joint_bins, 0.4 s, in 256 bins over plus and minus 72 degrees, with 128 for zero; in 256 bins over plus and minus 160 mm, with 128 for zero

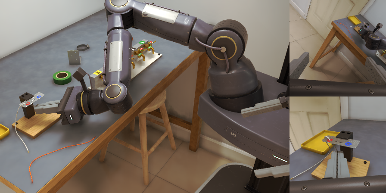R joints -113 -63 -121 113 11 -89 115, 522 -496 836, 60 -77 -21, -79 -62 0, 0. L joints -12 4 -8 139 93 33 66, 384 47 962, 49 -76 -42, -64 -64 41, 110. Torso joints 416. Camera 847 187 1384, -60 -54 -59, -67 74 0

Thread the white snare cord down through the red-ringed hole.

134 134 140 132 156 138 118 8 128 128 128 128 128 128 128 255 128
